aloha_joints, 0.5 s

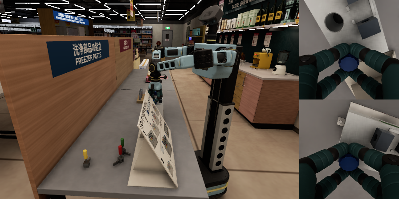R joints 88 30 -99 103 -94 80 163, 440 -72 983, 0 0 -100, 0 100 0, 0, tips 19 -7 130, 19 6 130, -19 7 129, -19 -6 130. L joints 94 31 -106 91 -87 75 -163, 498 114 983, 0 0 -100, -74 67 0, 0, tips 19 7 130, 19 -7 130, -19 -6 130, -19 6 130. Torso joints 782. Base. Camera 806 1121 1375, -25 -91 -34, -97 26 2
[1.637, 0.541, -1.853, 1.593, -1.522, 1.316, -2.839, 0.00, 0.019, 0.007, 0.130, 0.019, -0.007, 0.130, -0.019, -0.006, 0.130, -0.019, 0.006, 0.130, 1.540, 0.531, -1.736, 1.797, -1.641, 1.398, 2.840, 0.00, 0.019, -0.007, 0.130, 0.019, 0.006, 0.130, -0.019, 0.007, 0.129, -0.019, -0.006, 0.130, 0.782, 0.000, 0.000, 0.000]

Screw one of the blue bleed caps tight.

[1.654, 0.535, -1.873, 1.589, -1.506, 1.308, -1.773, 0.12, 0.019, 0.015, 0.131, 0.019, -0.015, 0.131, -0.019, -0.016, 0.131, -0.019, 0.015, 0.131, 1.565, 0.529, -1.757, 1.799, -1.622, 1.384, 1.777, 0.13, 0.019, -0.016, 0.132, 0.019, 0.015, 0.131, -0.019, 0.014, 0.131, -0.019, -0.016, 0.131, 0.781, 0.000, 0.000, 0.000]
